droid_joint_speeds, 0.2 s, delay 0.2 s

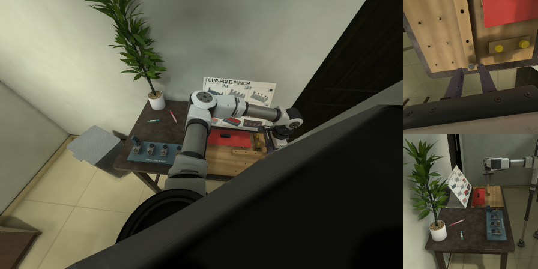R joints 28 90 102 92 89 78 0, 393 -518 94, -1 1 -100, 86 -50 -2, 31. Torso joints 670. Camera 235 -35 704, 53 -28 -80, -47 -88 0

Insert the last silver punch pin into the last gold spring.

[0.00, 0.00, 0.00, 0.01, 0.00, 0.00, -0.01, 0.72, 0.000]
